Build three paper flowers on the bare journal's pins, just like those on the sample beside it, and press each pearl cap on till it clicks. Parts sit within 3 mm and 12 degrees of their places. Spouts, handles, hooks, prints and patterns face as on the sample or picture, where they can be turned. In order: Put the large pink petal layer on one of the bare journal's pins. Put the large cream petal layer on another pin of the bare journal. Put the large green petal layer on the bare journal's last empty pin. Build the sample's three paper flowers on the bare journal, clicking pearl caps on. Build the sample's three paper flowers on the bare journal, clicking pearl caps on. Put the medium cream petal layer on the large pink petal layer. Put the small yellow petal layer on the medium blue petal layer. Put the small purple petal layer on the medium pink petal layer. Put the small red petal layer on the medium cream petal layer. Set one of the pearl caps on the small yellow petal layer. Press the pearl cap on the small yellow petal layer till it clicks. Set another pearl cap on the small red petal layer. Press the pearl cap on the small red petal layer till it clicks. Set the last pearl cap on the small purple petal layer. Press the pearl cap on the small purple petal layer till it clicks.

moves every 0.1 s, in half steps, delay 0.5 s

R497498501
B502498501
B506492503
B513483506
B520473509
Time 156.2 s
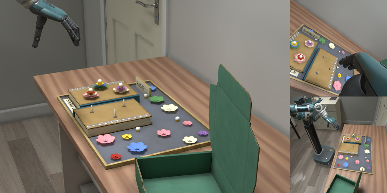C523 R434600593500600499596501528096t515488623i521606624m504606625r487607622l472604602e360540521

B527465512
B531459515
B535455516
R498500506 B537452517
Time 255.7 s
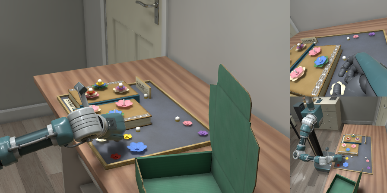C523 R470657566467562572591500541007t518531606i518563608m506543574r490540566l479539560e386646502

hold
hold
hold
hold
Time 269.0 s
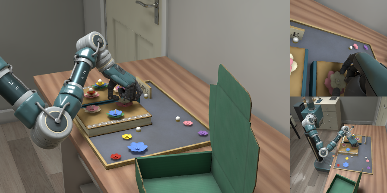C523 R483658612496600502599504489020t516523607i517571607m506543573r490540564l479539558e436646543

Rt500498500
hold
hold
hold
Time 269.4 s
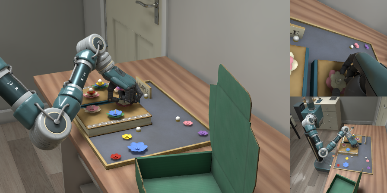C523 R483660612496600502599504489021t517522607i517572607m506543574r490540565l478539559e436646543

R499484497t500505500i500495500
R499468487500496500500t500505499i500495499m500500499r500500499
R501464457499486497500t500501500i500498500m500500501r499500500
R504472425499476497500t500500499i500498499m500501500e485468409
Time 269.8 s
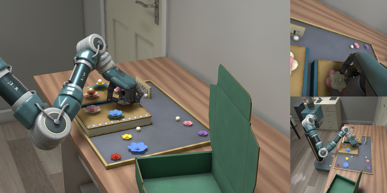C523 R483660612497600502599504489025t517519607i517575608m506543574r490540566l478539559e436646543

R506486400499470497500t500507498i501491497m500500498r500500498l500500498
R506498391499470497500t500502500i500499500m499500500r500500501l501500500
R505516393499470497500t500504500i500496500m500500499r500500499l501500500
R505530399499474497500t500497501i499504502m500500501r500500501l500500501
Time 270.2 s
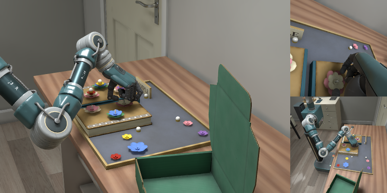C523 R483657611496600502599504490020t517522607i517571607m506543574r490540566l479539559e436645542

R505542413499480497500l500500501
R504548430499486497500m500500501r500500501
R502542455498492499500
R500530476
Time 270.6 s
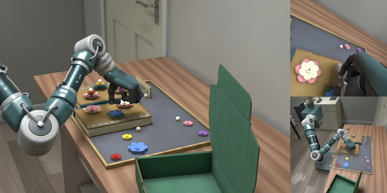C523 R485654593498600501600502509013t517526605i518566606m506544573r490540565l479539558e430638520

R500514491
R497506497
hold
R497500501
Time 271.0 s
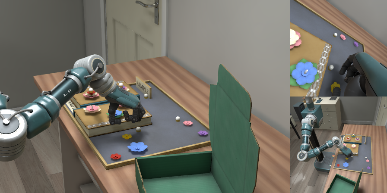C523 R487661575500600500597501524018t517524606i517569607m506544574r490540566l479539560e417628501

hold
hold
R497506503
R497512503
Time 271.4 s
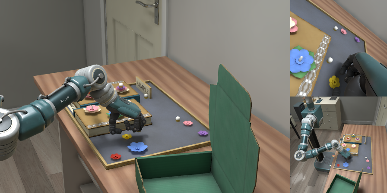C523 R487666571499600499597501525018t517524606i517570608m506544574r490540566l479539560e415626498

R497518503
R497516501
R497512501
R497506501
hold
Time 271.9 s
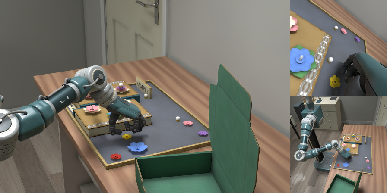C523 R487667571499600499597501525018t517524606i517570608m506544574r490540566l479539560e415626498

hold
Rt500502500i500497500
Rt500501500i500499500
Ri500499500m500500499r500500498l500500499
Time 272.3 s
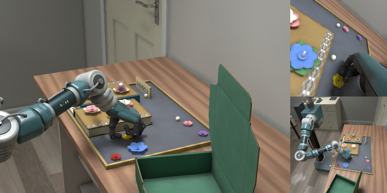C523 R487670571499600499597501525018t517524606i517570608m506544574r490540566l479539560e414628499

Rt501503500i500498500m500500501r500501500l501500500
Rt500501500i500499500m500500499r500500499l500500499
Rt500501500i500498500m500500501r500500501l500500501
Rl500501500
Rm500500499r500500499l500500499
Rt500501500m500500498
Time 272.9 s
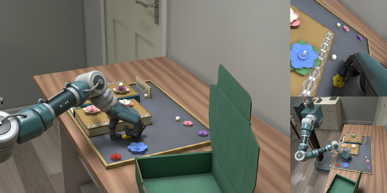C523 R487670571499600499597501525016t517525606i517568608m506544574r490540566l479539560e414628499

Ri500499500r500500498l500500498
Rm500500498
Ri500498500
hold
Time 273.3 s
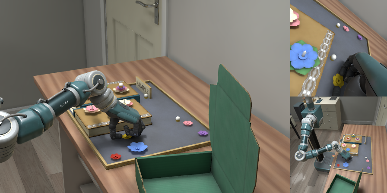C523 R487670571499600499597501525014t517526606i517567608m506543574r490540566l478539560e414628499

R499498502t500501500r500501499
R499496502
R497492501
R497486501
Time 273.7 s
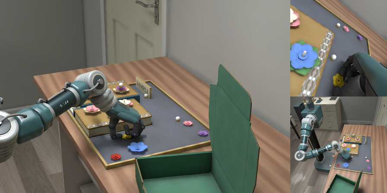C523 R487670571499600499597501525013t517527606i517566608m506544572r490540564l478539558e414628499

R497478501m500500501r500500501
R497474501i500501500
R497472501l501500501
R497472501m500500501
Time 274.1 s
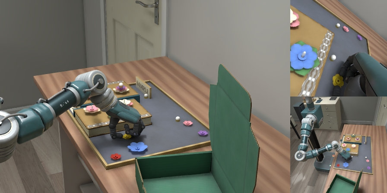C523 R487670571499600499597501525012t517527606i517565608m506544571r490541563l478539557e414628499

R499480502
hold
Rr500499501
hold
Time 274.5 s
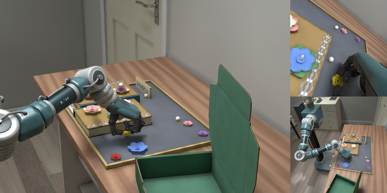C523 R487666571499600499597501525012t517528606i517565608m506543572r490541564l478539557e415627498

R496498505
R492490514
R485478529501498503500m500500501
R478462550500490504500
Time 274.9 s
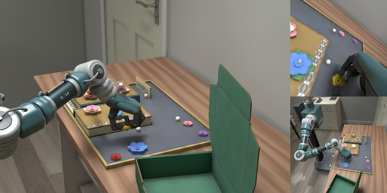C523 R487662571499600499597501525012t517528606i517566608m506543572r490541564l479539558e416625498

R470454568499484506500
R467454575499482508500
R466462573500484509500
R474478554499488506500
R483494534
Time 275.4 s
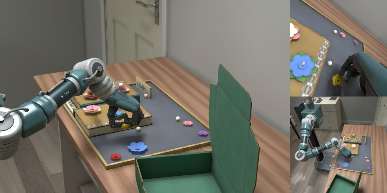C523 R486661574499600500597501526012t517528606i517566608m506543573r490540565l479539558e417626499

R491502516
R494502508502498501500
hold
hold
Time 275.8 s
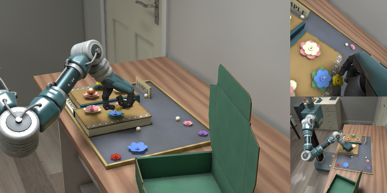C523 R479652588493600499593507536012t517528606i517566608m506543573r490540565l479539558e426630509

hold
R497504501
R496510500
R496514500
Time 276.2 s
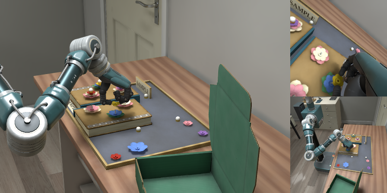C523 R477652592492600498592508539012t517528606i517566608m506543573r490540565l479539558e428632512

R496514500
R498510499
R500508500
R500506500
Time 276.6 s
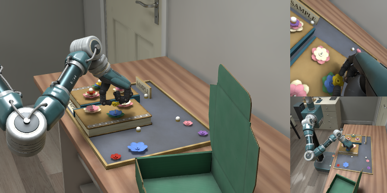C523 R477652592492600499592508540012t517528606i517566608m506543573r490540565l479539558e428632512

R499506502
R497504501
R497504501
hold
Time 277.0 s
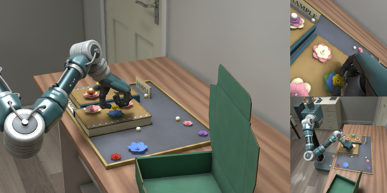C523 R477655592492600499592508540012t517528606i517566608m506543573r490540565l479539558e427633512

hold
hold
R497502501
R497506501
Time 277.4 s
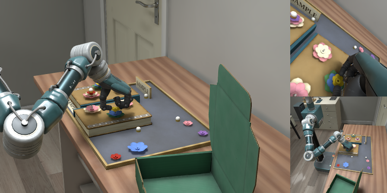C523 R477656592492600499592508540012t517528606i517566608m506543573r490540565l479539558e426633511

R497508501l500500501
Rt501499500i500501500m500500501r500500501
R497502501i500502500
Rt500497500i499503500
hold
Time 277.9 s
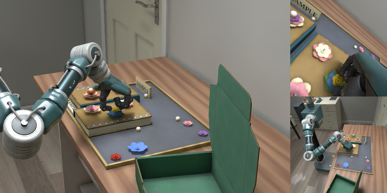C523 R477657592492600499592508539012t517528606i517566608m506543573r490540565l479539558e426633511

hold
hold
hold
hold
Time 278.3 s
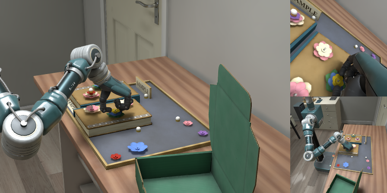C523 R477658592492600499592508540013t517527606i517567608m506543574r490540566l479539559e426634511

R502488501498504499500
R512480498498508499500t500499500i500501500
R528480495501518498500
R546488490501528498500
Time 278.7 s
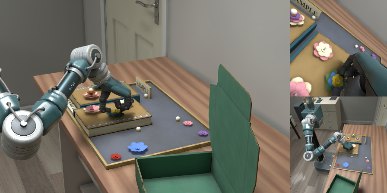C523 R477658592492600499592508539017t517525606i517569608m506543574r490540566l479539559e425634511

R560494487499534497500
R565498485497538497500
R568500484497538497500
R569502482497538497500
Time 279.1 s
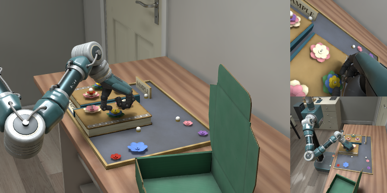C523 R479656591492600498593508536017t517524606i517570608m506543574r490540566l479539559e427634512

R569504482500538496500
R571504483500540496500
R573506484498540495500
R574506484497538497500
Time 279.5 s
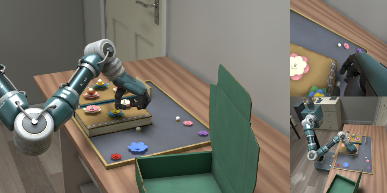C523 R492655589493600500599507512018t517524606i517570608m506543574r490540566l479539559e431635518

R575510483497538497500
R579512480499538497500
R585518480498538495500
R590522478498536495500
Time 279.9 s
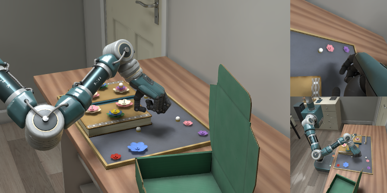C523 R507656585495600501599505484018t517524606i517570608m506543574r490540566l479539559e436636526

R585526480498532495500
R576528481499524497500
R551522487499514497500
R529514493499506497500
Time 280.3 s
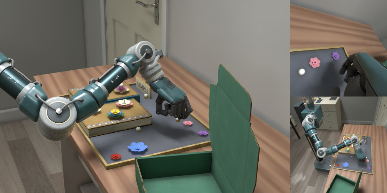C523 R524658581497600501591503458018t517524606i517570608m506543574r490540566l479539559e442635537

R512508497
hold
hold
hold
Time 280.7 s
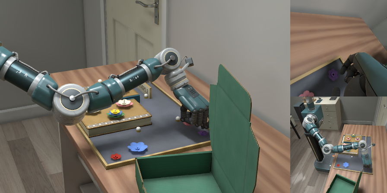C523 R541664577498600500580502440018t517524606i517570608m506543574r490540566l479539559e449631549

hold
R498498499
hold
hold
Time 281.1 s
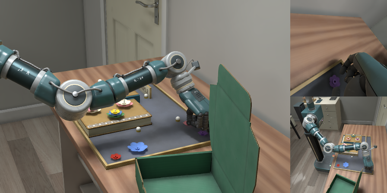C523 R544666577499600500580501439018t517524606i517570608m506543574r490540566l479539559e451629553

hold
R497504501
R497512501500502500500
R497516501
R497514503
R497510501
hold
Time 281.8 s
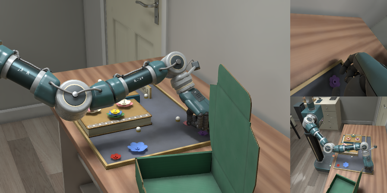C523 R544666577500600500580500439018t517524606i517570608m506543574r490540566l479539559e451629553

hold
R496498500
Rt500502500i500499499
Rt500501500i500498499m500500499r500500499l500500499
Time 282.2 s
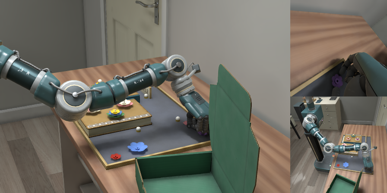C523 R544669577499600500579501439018t517524606i517570608m506543574r490540566l479539559e450630553

Rt500502500i500498500m500501500r499500500l500500501
Rt500501500i500499500m500501500l500499500
Rm500500499r500500499l500500499
Rt500501500m500500501r501500500l501500500
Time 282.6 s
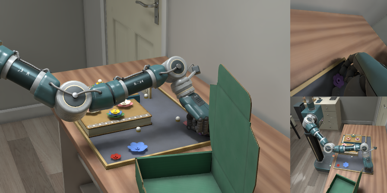C523 R544670577499600500579501439018t517524606i517570608m506543574r490540566l479539559e450630553

Ri500499500m500500499r500500499l501500500
Rt500501500i500498500m500500501r500500501l500500501
Ri500499500m500499500
Ri500499500m500500499r500501499l500500499
Rm500500498
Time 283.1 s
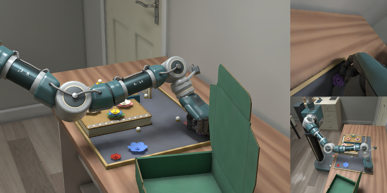C523 R544670577499600500579501439015t517526606i517568607m506544573r490540565l478539559e450630553

Rt500501500r500501498l501500498
Ri500499500m500500499
Rm500500499r500500499
hold
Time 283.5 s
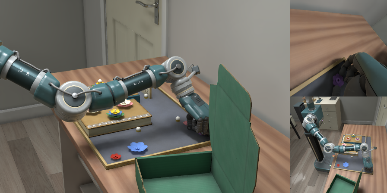C523 R544670577499600500579501439014t517527606i517567607m506543574r490540566l478539559e450630553

R497496501i500499500
R497492501
R497488501t500501500
R497482501e506488496
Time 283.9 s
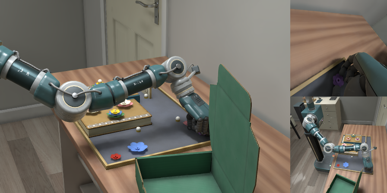C523 R544670577499600500579501439013t517527606i517567607m506544572r490541564l479539558e450630553

R497474501i500499500
R497470501
R497470501
R497478501
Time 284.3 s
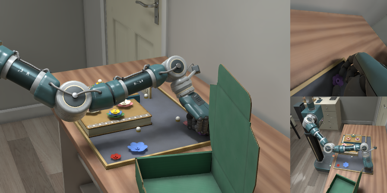C523 R544669577499600500579501439012t517528606i517566608m506544571r490541563l479539557e450630553

R497488501m500500501
Rr500500501l500500501
hold
Rm500500501
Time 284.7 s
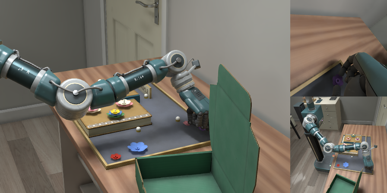C523 R544664577500600500579500439011t517528607i517565608m506544571r490541563l479539557e451628552

R488496503
R473496506
R453492512
R428488519
R409482528502498501500
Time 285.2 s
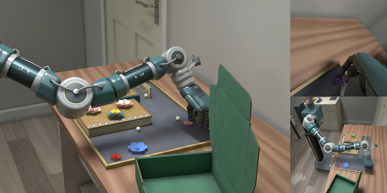C523 R544662577499600500579501439011t517528607i517565608m506543572r490541564l479539558e452627552

R399478530
R399474530503498503500
R397474531e479518478
R398472530503498503500
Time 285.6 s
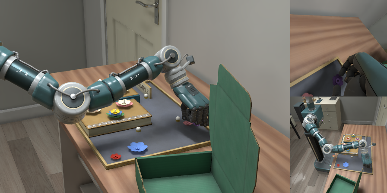C523 R538661578500600500579500439011t517528607i517565608m506543573r490541564l479539558e450630550

R401470533503496503500e496484463
R402472534503496503500e521426433
R399474530503498503500e536382422
R395478526e533382440
